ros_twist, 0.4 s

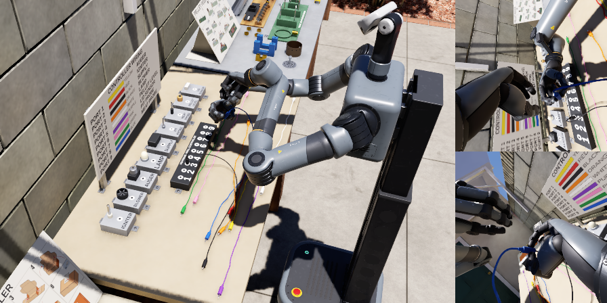R 543 18 223, -59 81 2, 79 57 21, 0, tips 16 34 107, 25 55 109, 6 45 64, -14 43 57. L 541 12 310, 49 35 -80, -59 81 -1, 25, tips 17 -26 124, 25 -68 125, 6 -68 124, -13 -40 67. Base. Camera 111 1420 1361, 21 -72 -66, -95 -31 3

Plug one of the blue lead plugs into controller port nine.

right_twist: {linear: {x: 0.007, y: 0.014, z: 0.005}, angular: {x: 0.06, y: 0.00, z: 0.02}}
right_gripper: {position: 0.000}
right_thumb: {thumb_x: 0.000, thumb_y: 0.000, thumb_z: 0.000}
right_index: {index_x: 0.000, index_y: 0.000, index_z: 0.000}
right_middle: {middle_x: 0.000, middle_y: 0.000, middle_z: 0.000}
right_ring: {ring_x: 0.000, ring_y: 0.000, ring_z: 0.000}
left_twist: {linear: {x: -0.009, y: -0.007, z: 0.003}, angular: {x: 0.04, y: -0.03, z: 0.01}}
left_gripper: {position: 0.025}
left_thumb: {thumb_x: 0.000, thumb_y: 0.000, thumb_z: 0.000}
left_index: {index_x: 0.000, index_y: 0.000, index_z: 0.000}
left_middle: {middle_x: 0.000, middle_y: 0.000, middle_z: 0.000}
left_ring: {ring_x: 0.000, ring_y: 0.000, ring_z: 0.000}
cmd_vel: {linear: {x: 0.000, y: 0.000}, angular: {z: 0.000}}
